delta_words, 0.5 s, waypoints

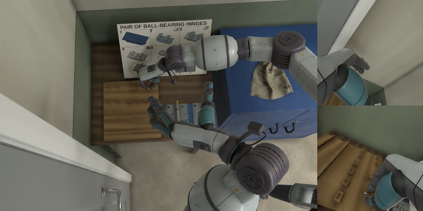R -55 1345 506, -4 99 -14, -100 -3 5, 0, tips 21 43 153, 24 72 155, 9 54 87. L 53 678 228, -18 37 91, 96 -15 24, 119, tips 21 14 152, 30 -130 154, 6 -130 154. Base. Camera 1385, 0 96 29, 100 0 0

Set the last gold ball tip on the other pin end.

R right 50 up 51 near 13 tipaway 0 open 1t501511497i502489497m500500494 L up 1 tipaway 0t500500500m500500500 B500500500
